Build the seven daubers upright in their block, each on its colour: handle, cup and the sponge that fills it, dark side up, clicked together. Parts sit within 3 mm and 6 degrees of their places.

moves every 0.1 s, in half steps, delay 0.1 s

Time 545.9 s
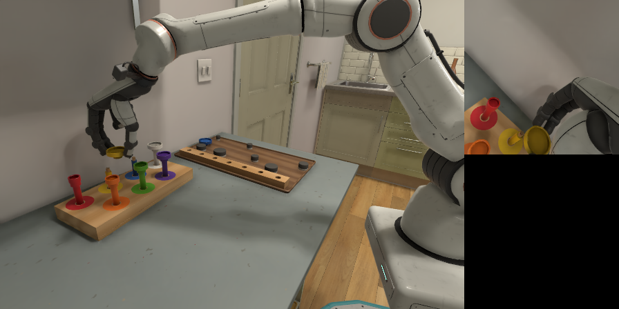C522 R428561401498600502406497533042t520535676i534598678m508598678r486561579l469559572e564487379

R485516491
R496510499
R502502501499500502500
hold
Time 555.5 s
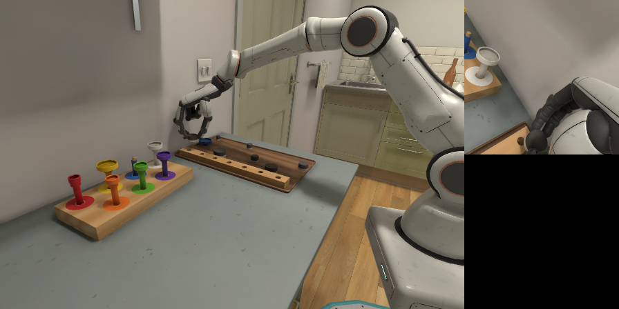C522 R466573476493600501400493505029t522542676i533593678m509593677r486558582l470558574e578489412

R454448416r500502498l500501498
R452454415
R452460412
R453466410500502500500
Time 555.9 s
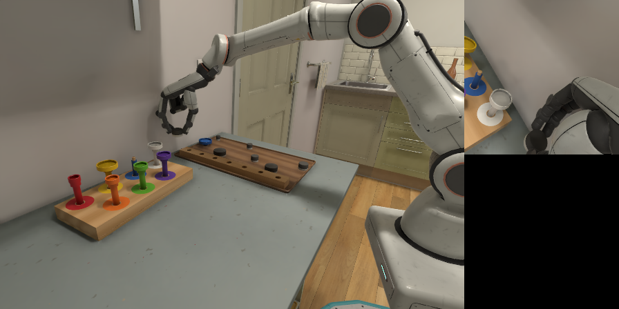C522 R455562457493600501400493505029t522542676i533593678m509593677r486560580l469560572e577484403

R454472413
R458482424499500502500
R467496439
R481510462
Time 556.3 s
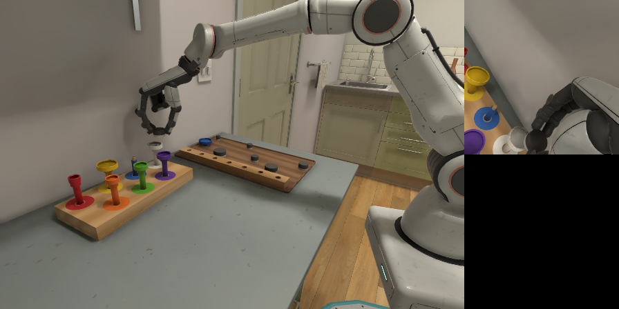C522 R446558440493600501400493506029t522542676i533593678m509593677r486560580l469560572e575483396

R492514481
R499510494
hold
hold
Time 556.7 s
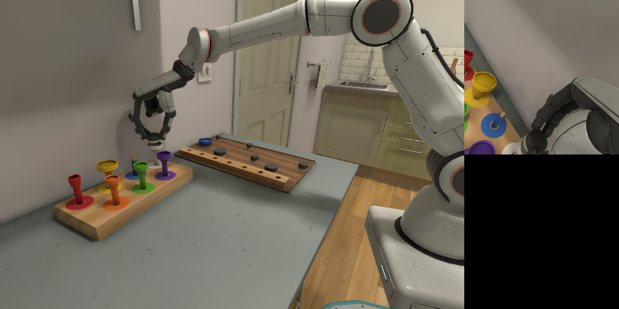C522 R443560436493600500400493506030t522542676i533593678m509593677r486560580l469560572e573483394

hold
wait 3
R503500502
hold
R503498500
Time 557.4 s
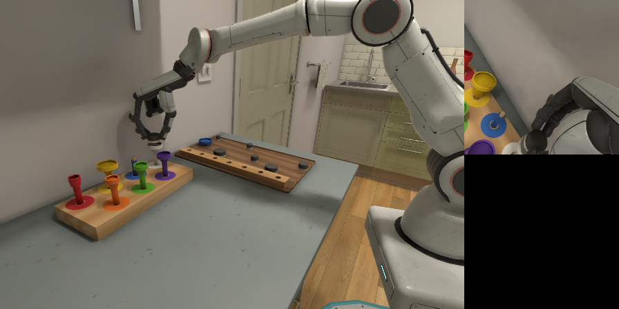C522 R444560436493600500400493506030t522542676i533593678m509593677r486560580l469560572e573483395

hold
hold
R502502501t501521494i499490497m499490496l501499501
R502508501t502528491i498486496m499487495r499501500
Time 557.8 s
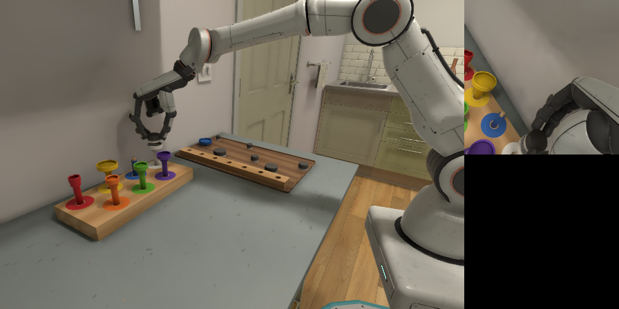C522 R444560436493600500400493506030t522542676i533593678m509593677r486560580l469560572e573483394

R502514501
R503518500t503529490i498485496m499486495l500500499
R503528500r500501499
R503538500
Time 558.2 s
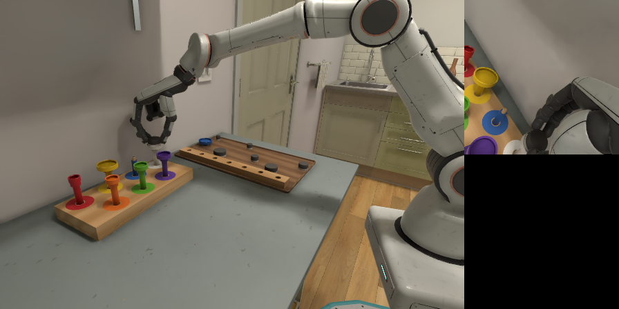C522 R444564436493600500400493506028t521543676i534592678m508593677r485561580l469559573e573484395

R503548500
R504562498
R504564498
R504558498499500494500
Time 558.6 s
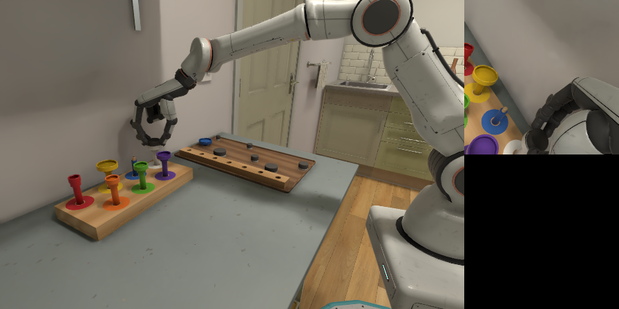C522 R443566437491600501401491506028t521544675i534593678m508593677r486561580l469559572e573484395

R504540498
R504520498
R503502500
R503486500
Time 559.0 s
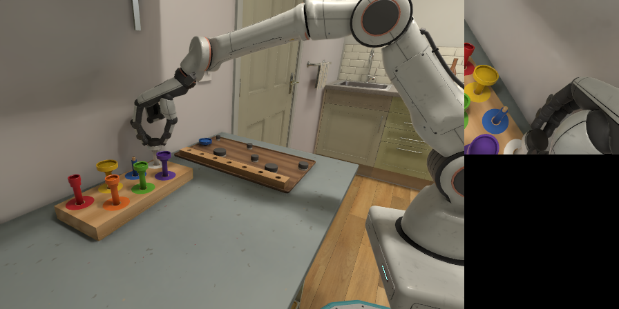C522 R444565436492600501400492506028t521543675i534593678m508593677r486561580l469559572e573484395

R503484500
hold
hold
hold
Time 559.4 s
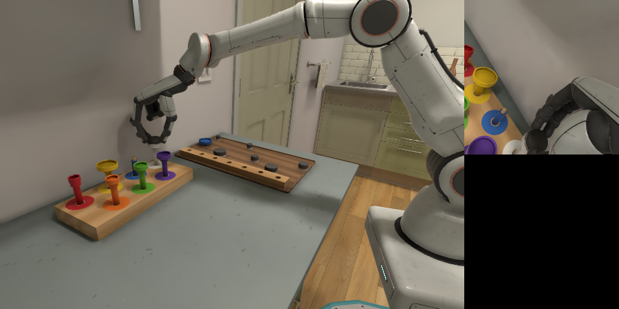C522 R444563436493600501400493506028t521543675i534592678m508593677r486561580l469559572e573484395

R503502500t502523493i498489497m500489496
R503506500t501508498i499496499m500496499
R501506498t500499500i500501500m500501500
Rt500499500i500501500
Rt500499500i500502500m500502500
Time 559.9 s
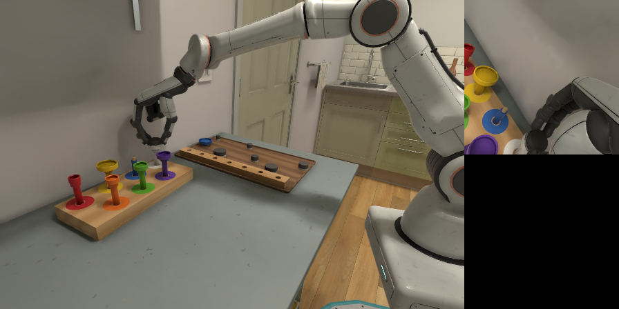C522 R444565436493600501400493506031t521541676i534593678m508593678r486561580l469559572e573484395

Rt500498500i500502500m500502500
R500498500t500494500i500506500m500506500r500499502l500499502
R502494501t500488500i500511500m500512500r500500505
R506482505500502500500t501487500i500511500m501511500r500497508l500499506
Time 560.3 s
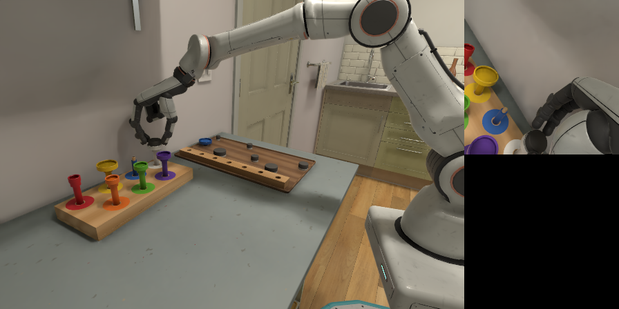C522 R443565436493600501400493506040t521536676i534598678m508599678r486561581l468558573e573484395

R513466513500506500500t501491501r500499504l502496506
R529460531500518500500r500496506l502498508
R542468548500528500500r500498507
R545482553499534502500l500501504
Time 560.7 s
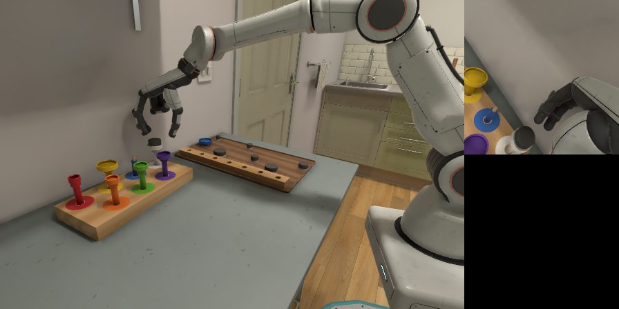C522 R448558441493600501401493515061t521525677i534607678m509608678r486557589l470555581e576482394

R542494553497536500500r500500503l500500502
R539500548496536499500r500500501l500500502
R534504544497536498500
R531506545497536500500
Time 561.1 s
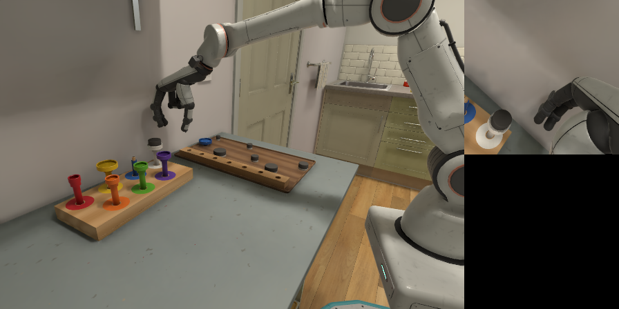C522 R456557452493600500409493541061t522525677i534607678m509608678r486557593l469556584e581478394

R530510543497536500500
R528510542497538500500
R525510542496538502500
R524512541496536502500
